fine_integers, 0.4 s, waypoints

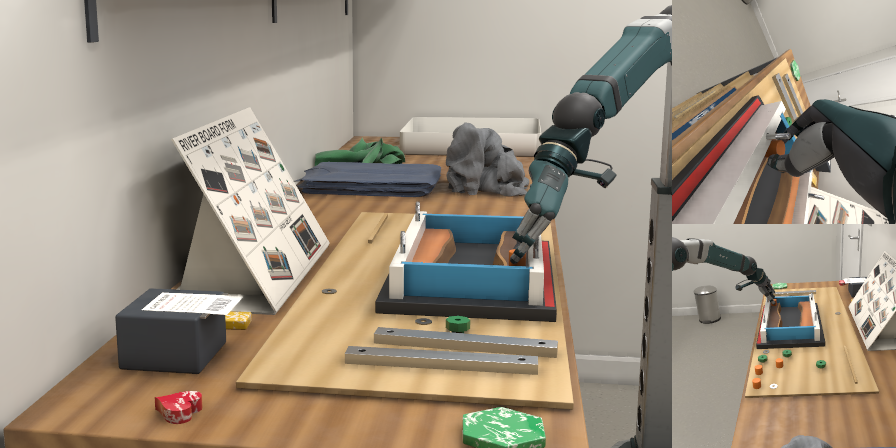R 689 -432 89, -2 -44 -90, 100 -7 2, 10, tips 15 29 124, 15 64 126, 6 44 63. Base. Camera 2110 -439 462, -96 -18 -23, -18 98 -1
68949,-43238,8894,20356,18965,-4588,1041,1482,2857,12439,1504,6385,12557,630,4411,6284,0,0,0

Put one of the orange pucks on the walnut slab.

68966,-43250,7927,20355,18946,-4588,0,1447,2955,12383,1503,6289,12506,623,4414,6277,-14,0,6
